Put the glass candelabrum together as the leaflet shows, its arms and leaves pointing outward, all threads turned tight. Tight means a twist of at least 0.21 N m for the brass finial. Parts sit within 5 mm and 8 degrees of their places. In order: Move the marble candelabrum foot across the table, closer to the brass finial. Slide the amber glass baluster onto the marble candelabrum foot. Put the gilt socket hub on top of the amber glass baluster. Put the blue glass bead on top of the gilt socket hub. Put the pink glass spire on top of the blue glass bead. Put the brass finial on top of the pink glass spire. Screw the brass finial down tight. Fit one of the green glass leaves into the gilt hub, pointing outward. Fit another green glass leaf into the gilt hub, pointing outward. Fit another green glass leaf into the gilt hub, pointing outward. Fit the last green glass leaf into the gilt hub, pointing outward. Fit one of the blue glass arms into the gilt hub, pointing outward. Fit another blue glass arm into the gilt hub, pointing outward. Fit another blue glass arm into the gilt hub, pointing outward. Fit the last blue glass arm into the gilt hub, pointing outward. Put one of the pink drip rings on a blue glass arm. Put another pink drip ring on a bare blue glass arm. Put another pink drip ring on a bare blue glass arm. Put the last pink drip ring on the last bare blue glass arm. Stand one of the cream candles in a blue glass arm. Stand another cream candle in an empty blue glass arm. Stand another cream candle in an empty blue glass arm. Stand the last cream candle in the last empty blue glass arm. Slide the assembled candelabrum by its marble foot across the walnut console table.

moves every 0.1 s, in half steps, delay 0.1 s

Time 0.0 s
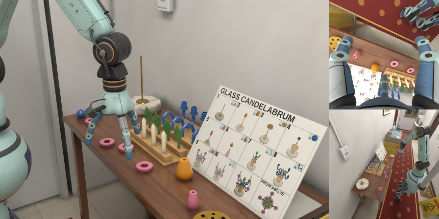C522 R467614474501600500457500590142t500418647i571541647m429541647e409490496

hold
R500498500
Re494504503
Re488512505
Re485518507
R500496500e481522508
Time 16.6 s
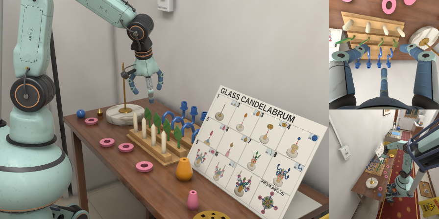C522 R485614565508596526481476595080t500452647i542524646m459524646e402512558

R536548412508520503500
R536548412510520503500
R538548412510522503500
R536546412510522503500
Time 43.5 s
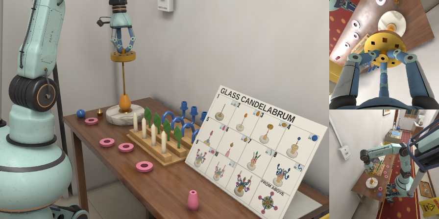C522 R453590639506598483562510577019t500481646i514508646m484508646e408517574

R498512502
R500510500
R500508500
R500506500
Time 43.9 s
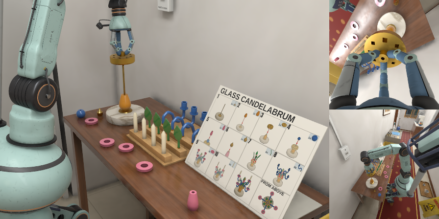C522 R453592639506598483562510577019t500481646i514508646m484508646e408517574

R500506500
R500504500
hold
hold
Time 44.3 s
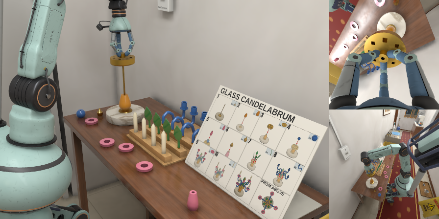C522 R453593639506598483562510577019t500481646i514508646m484508646e408517574

R500522500
R500546500
R500558498
R500562498
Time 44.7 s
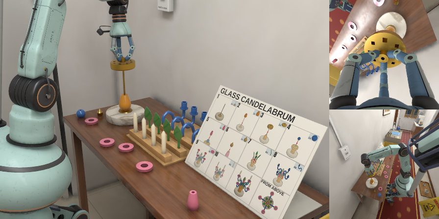C522 R453601639506598483563510577019t500481646i514508646m484508646e409518576

R500566500
R498564500
R498558500492498497500
R498550502483498494500
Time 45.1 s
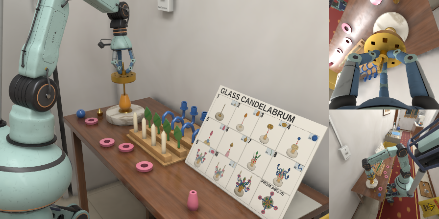C522 R453615639507598481562511577019t500481646i514508645m484508646e411520580

R496544504477500490500
R496538504473500486500i490489493
R496534504473500488500
R498530502477500490500
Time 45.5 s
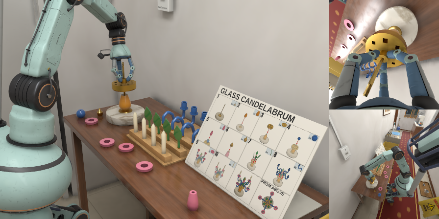C522 R453623640514593466563519575020t500480647i513508644m483508646e413525588

R498530498485500493500i492490496
R498528496492500497500
R500530496i488494495m517493491
R500526496
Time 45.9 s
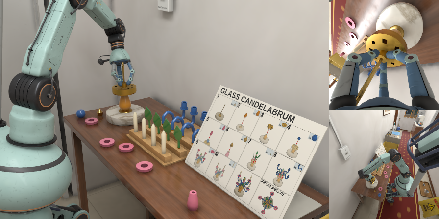C522 R453627640517589459564522574020t500479647i513507643m483507646e414529595

R499524494
hold
hold
R502502496t500507497i494496498m508495496
R502498496t500499500i500499500m500499500
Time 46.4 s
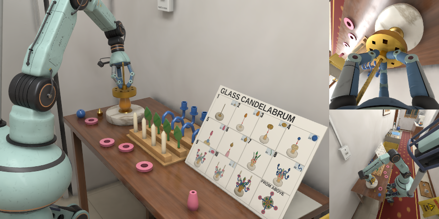C522 R453629640517589459564522574020t500479647i513508643m483508647e415530596

R500494496t500498500i502501500m498501500
R500490496t500496500i503502500m496502500
R500486498t500494500i507504501m493504500
R500484500t500495500i509505502m493504500
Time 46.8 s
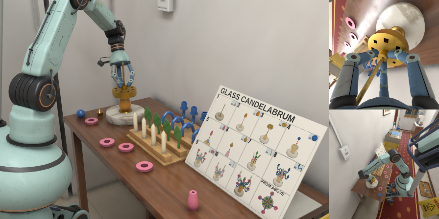C522 R453628639517589457564523573029t500475647i516510644m479510647e414529595

R500484500m496503500
R500486500m499502500
R500490500i502501501
R500492500t500501500
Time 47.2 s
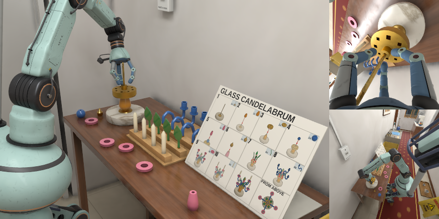C522 R453625639517589457564523573039t500472647i523514646m476514647e414529594

hold
R500498500
hold
hold
R500476500
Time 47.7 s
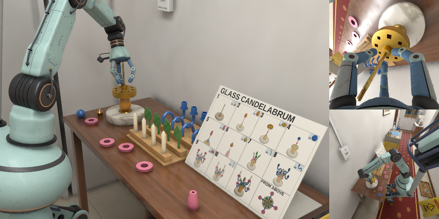C522 R453624639517589457564523573039t500473647i524514646m476514647e414528594

R500452502
R495438507500498502500
R488442517503492506500
R469476539507482511500
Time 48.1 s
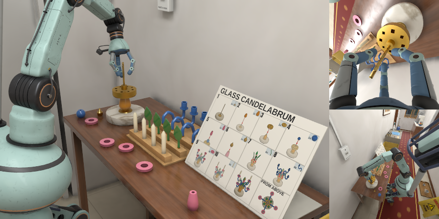C522 R451612641516590459562523575039t500473647i524514646m476514647e412526591

R453520557510474517500
R441548556512468519500
R433558538514466519500t500494500i504502500m496503500
R429562511516466519500t500489500i509505500m491505500
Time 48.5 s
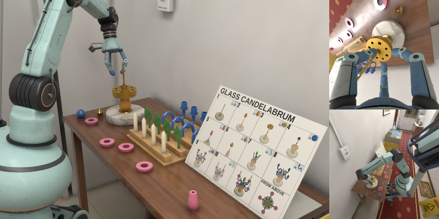C522 R439620652513594470540523589041t500472647i524514646m475514647e410527594

R425564491518466518500
R424562479518466516500
R423562473515468515500
R425562473515468515500
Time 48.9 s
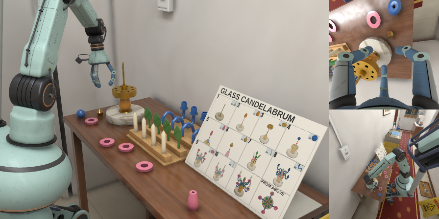C522 R423634649508598483514516598059t500462647i532519647m467519647e406523589

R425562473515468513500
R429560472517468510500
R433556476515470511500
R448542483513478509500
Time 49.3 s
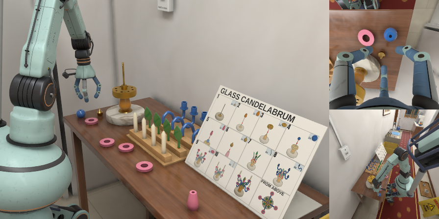C522 R407647644502600496489505599060t500462647i533519647m467519647e403521587

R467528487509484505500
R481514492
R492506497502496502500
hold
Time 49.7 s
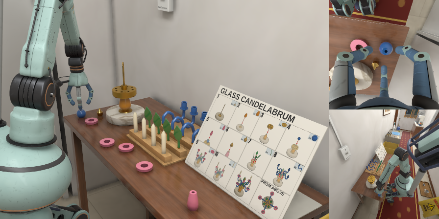C522 R402651642500600500481500598060t500462647i533519647m467519647e402521587

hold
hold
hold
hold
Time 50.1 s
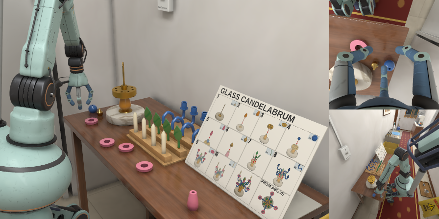C522 R402651642500600500481500598060t500462647i533519647m467519647e402521587

R507500513
R517500527
R523500536
R524498540
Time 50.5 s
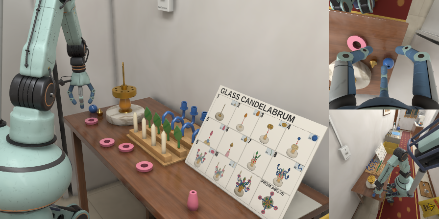C522 R405651647500600500481500598060t500462647i533519647m467519647e403523590

R519498534
R514500521
R507500511
R503500506
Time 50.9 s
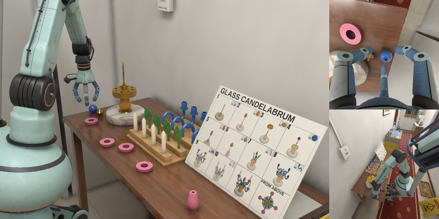C522 R408651652500600500481500598060t500462647i533519647m467519647e404525593

hold
hold
hold
R509500513
R518498524500502500500
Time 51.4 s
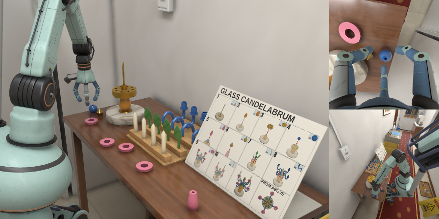C522 R409651653500600500481500598060t500462647i533519647m467519647e405525594

R520500524
R516500519
R509500513
hold
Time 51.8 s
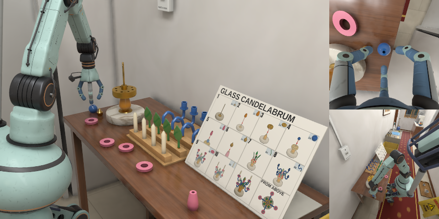C522 R412651658500600500482500598060t500462647i533519647m467519647e406527596

hold
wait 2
R500516500
R502534500
R502546500
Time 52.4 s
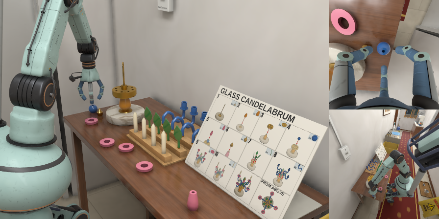C522 R412652658500600500482500598060t500462647i533519647m467519647e406528597

R500546498t500506500i496497500m505497500
R498536498
R500524500t500506500i496498500m505497500
R500514500t500506500i496498500m505497500
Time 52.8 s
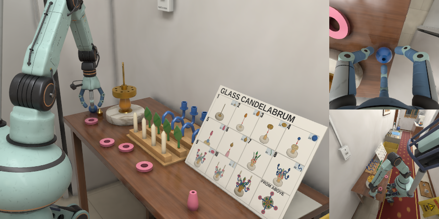C522 R412662658500600500482500598051t500467647i530517646m471517647e407532603

Rt500506500i496498500m505497500
Rt500506500i496498500m505497500
Ri496498500m505497499
Rt500500499i496498500m501500499
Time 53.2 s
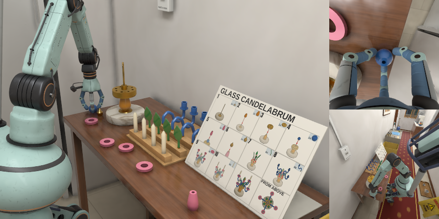C522 R412663658500600500482500598041t500473647i526515646m475514647e407533603

Ri496498500
Ri499499500
R500502500t500508498i494496497m508495497
Rt500512497i489494495m513492495
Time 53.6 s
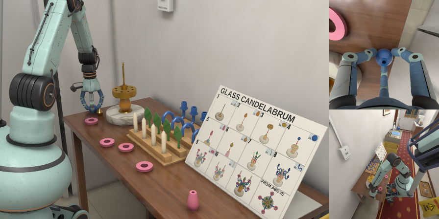C522 R412663658500600500482500598039t500472646i523513647m475514646e407533603

Rt500513496i487493494m515491494
hold
Ri488492495
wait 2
R500476500
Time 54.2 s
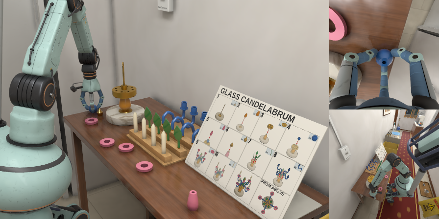C522 R412663658500600500482500598036t500475646i522513646m477514646e407533604

R502448498
R513426493500508500500
R527414487500518500500
R539406482500524500500t500513495i486492494m516491493
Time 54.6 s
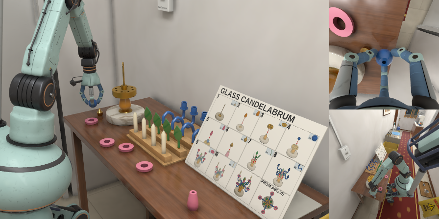C522 R414651657500600500486500599036t500475646i522513646m477514646e407526594

R542406478500528500500t500515494i484491492m518490492
R544404478500528500500t500516493i482490491m519489491
R544406478498528500500
R544406480498530500500m519488491
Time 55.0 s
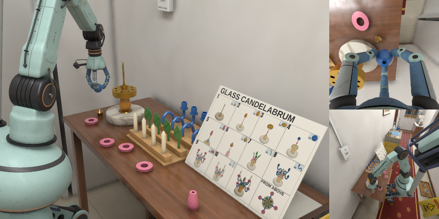C522 R423630652500600501506499600035t500475646i522513646m478514646e406519580

R546404480498530500500
R546404478498528500500
R544406478500528498500
R544406480500530498500
